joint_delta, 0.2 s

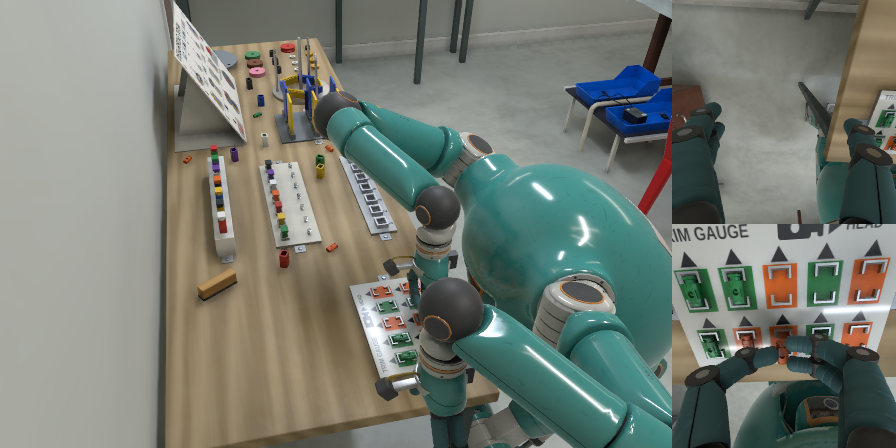R joints 153 34 -78 119 -63 81 25, 294 66 829, 0 0 -100, 1 -100 0, 6, tips 0 -14 130, 12 9 131, -12 10 131. L joints 135 110 -64 119 -60 112 -44, 388 361 915, -1 0 -100, 0 -100 0, 126, tips 0 75 145, 12 -74 147, -12 -74 147. Torso joints 230. Base. Camera 608 800 1640, -16 -77 -61, -98 20 0

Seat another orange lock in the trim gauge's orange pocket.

R494501494505491496501494t500509495i500493496m500494497
